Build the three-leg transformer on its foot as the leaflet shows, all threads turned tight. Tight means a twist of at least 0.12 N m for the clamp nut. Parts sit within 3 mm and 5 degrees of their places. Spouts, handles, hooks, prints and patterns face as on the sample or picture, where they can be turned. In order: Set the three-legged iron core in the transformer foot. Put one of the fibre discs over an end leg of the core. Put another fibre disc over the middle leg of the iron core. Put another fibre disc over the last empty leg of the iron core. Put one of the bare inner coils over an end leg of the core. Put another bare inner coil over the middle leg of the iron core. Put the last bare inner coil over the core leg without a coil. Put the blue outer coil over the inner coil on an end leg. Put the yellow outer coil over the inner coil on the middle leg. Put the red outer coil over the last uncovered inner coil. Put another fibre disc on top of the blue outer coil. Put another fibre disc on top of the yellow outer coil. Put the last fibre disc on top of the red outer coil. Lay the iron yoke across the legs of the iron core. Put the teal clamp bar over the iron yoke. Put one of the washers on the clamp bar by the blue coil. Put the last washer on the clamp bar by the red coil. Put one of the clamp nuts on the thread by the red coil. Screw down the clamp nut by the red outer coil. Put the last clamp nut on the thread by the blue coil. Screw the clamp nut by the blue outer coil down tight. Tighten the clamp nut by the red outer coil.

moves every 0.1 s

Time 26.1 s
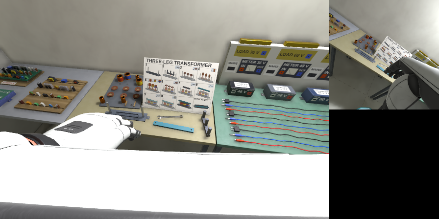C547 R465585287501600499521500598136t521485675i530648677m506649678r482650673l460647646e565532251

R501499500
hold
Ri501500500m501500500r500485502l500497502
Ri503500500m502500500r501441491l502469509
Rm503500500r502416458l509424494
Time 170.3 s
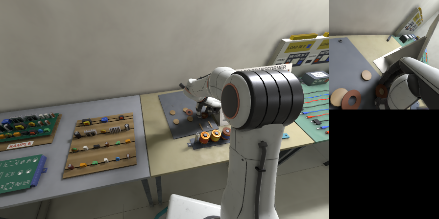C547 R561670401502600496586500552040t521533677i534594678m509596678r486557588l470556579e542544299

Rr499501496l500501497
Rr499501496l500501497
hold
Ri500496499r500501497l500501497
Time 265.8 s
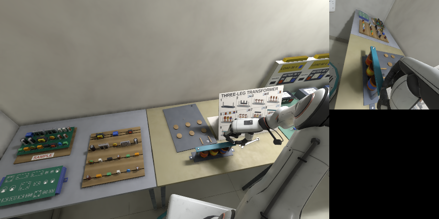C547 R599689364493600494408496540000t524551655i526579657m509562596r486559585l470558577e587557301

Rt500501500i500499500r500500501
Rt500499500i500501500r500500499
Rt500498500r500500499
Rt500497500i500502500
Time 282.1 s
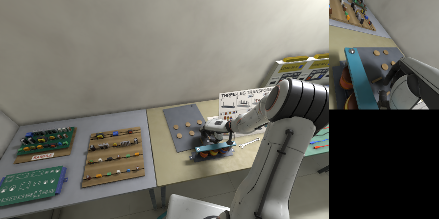C547 R570706379499600499425500566007t524546655i525587657m509562605r486557594l470555584e574557309

R500514499
R500509499
hold
hold
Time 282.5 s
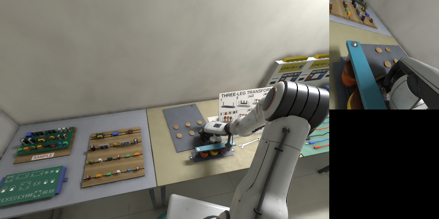C547 R570711379499600499425500566007t525547655i525587657m509562605r486557594l470555584e575560311

hold
Rt500505500i501494500
hold
Ri501494500
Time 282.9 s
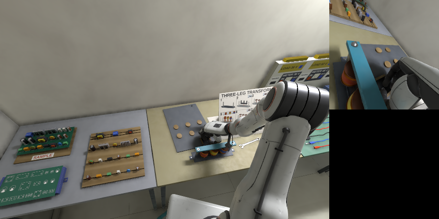C547 R570711379499600500425500566000t525551655i526582657m509562605r486557594l470555584e575560311

Rt500503500i500494500
Rt500503500i500494500
Ri501494499
R500500499t500500499i500498498
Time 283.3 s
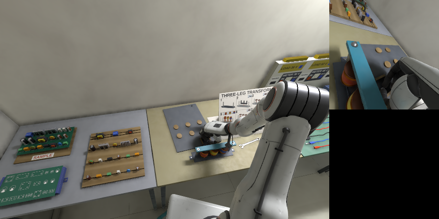C547 R570711379499600500425500566000t524552656i526579658m509562605r486557594l470555584e575560311

Rt501503498i501496497m500500498r500500498l501500498
Rt501505496i501495496m500499495r500500496l501501496
Rr500500496
Rt500506497i501494497m500500495r500500496l501501496
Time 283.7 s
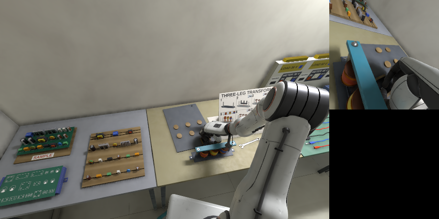C547 R570711379499600500425500566000t525551655i526578657m509561601r486557590l470556581e575560311

Rm500500495r500500496l501501496
Rr500501496
Rm500500496r500501496l500501497
Rm500500496r500501496l500501497
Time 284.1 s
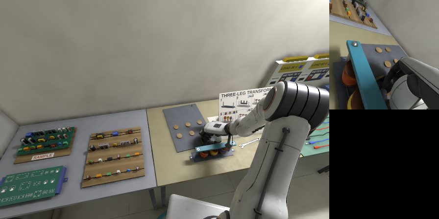C547 R570711379499600500425500566000t525551655i526578657m509561595r486558585l470558576e575560311

hold
R500498500m500500496r500501496l500501497
R500496500
R499494499m500501497r499501497l500501498
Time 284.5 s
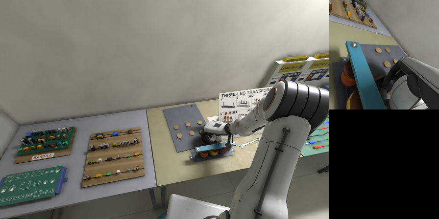C547 R570710379499600500425500566000t525551655i526578657m509562591r486559581l469559573e575559311

R499493498
R500491499m500502498r499502499
R501492500
R500496499
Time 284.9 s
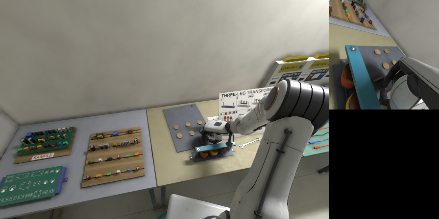C547 R570708379499600500425500566000t525551655i526578657m509564589r485560580l469559572e575557310

hold
hold
hold
R500488500500496500500
R500475500500492500500
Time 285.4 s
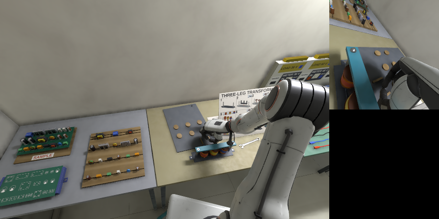C547 R570704379499600500422500563000t525551655i526578657m509564589r485561580l469559572e574557309

R500462499500487500500
R500456498500483500500
R496452497500482500500
R490453494499481500500
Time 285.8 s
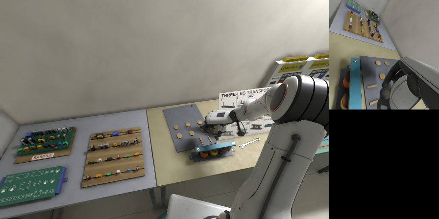C547 R569685378500600501409499542000t525551655i526578657m509564589r485561580l469559572e571550302

R480461487498481501500
R472469481498481501500
R468479473499481500500
R466488468499481500500
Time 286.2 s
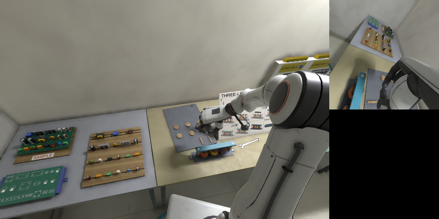C547 R557674369500600501401500515000t525551655i526578657m509564589r485561580l469559572e564543296

R468497463499481501500
R473502461499482501500
R482507467498485501500
R491510478498489501500
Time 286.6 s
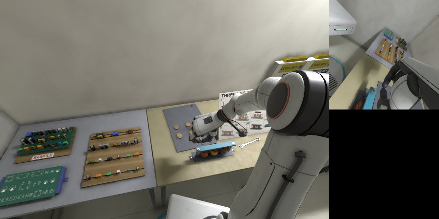C547 R548675355500600501400500491000t525551655i526578657m509564589r485561580l469559572e559540291

R496507489499494501500
hold
R500499498
hold
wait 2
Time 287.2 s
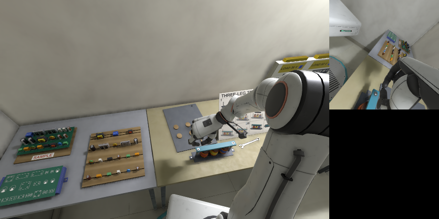C547 R547677353499600500401499488000t525551655i526578657m509564589r485561580l469559572e559540292

R500507499
R500514499
R500517499
R501515500500500500500
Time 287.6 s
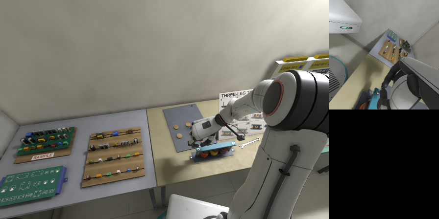C547 R547682353499600500401499488000t525551655i526578657m509564589r485561580l469559572e560542295

R501512499
R500508499
R500504498
hold
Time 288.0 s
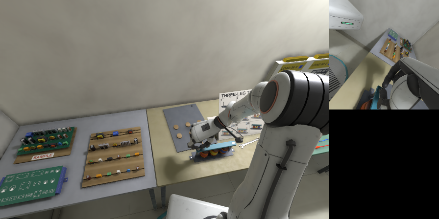C547 R547686353499600499401499488000t525551655i526578657m509564589r485561580l469559572e561544298

R500499499
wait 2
R500500499
Rt501507497i500495498r500501499
R501501499
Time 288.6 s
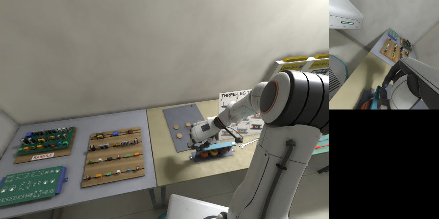C547 R547686353499600499401499488000t525551655i526578657m509564589r485561580l469559572e561544298

R501501499500501500500
R501501499500508500500
R500500499500515500500
R500499499500518500500
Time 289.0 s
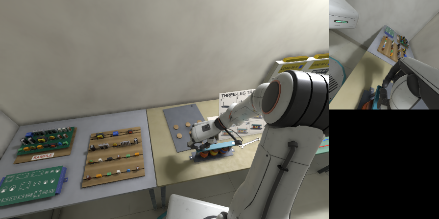C547 R547687353499600499400499500000t525552655i526579658m509564589r486561579l469559572e561543297

R500499499500518500500
R500500499501518500500
R500500499501519500500
R500499499501519500500
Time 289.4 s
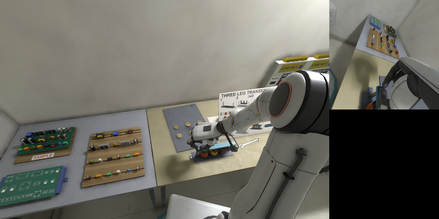C547 R547687354499600499404499527000t525552655i526579658m509564589r486561579l469559572e561540292

R500499499501518500500
R500499499500518500500
R500499499500518500500
R500499499501519500500
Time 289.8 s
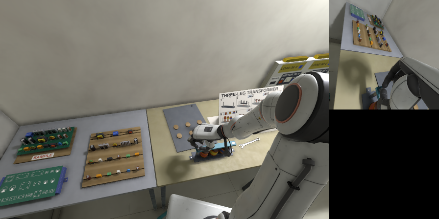C547 R547687354499600499415500552000t525552655i526579658m509564589r486561579l469559572e559538286

R500500499501517499500
R500500499500511499500
hold
hold
